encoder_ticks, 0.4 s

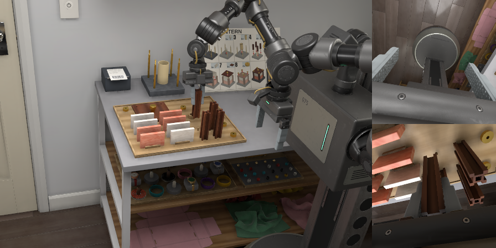R joints -13 130 6 126 -43 34 -120, 381 -398 140, 1 26 -97, -100 4 0, 25. L joints 161 15 -122 117 -45 56 -165, 370 113 307, 0 0 -100, 0 -100 0, 110. Torso joints 570. Base. Camera 1002 1039 982, -32 -79 -52, -94 33 8
1901,3532,2115,3483,1562,2430,682,25,3885,2213,655,3379,1532,2688,176,110,570,0,0,2048

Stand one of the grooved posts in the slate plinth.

1906,3533,2053,3268,1514,2520,680,16,3885,2214,654,3379,1532,2688,176,110,570,0,0,2048
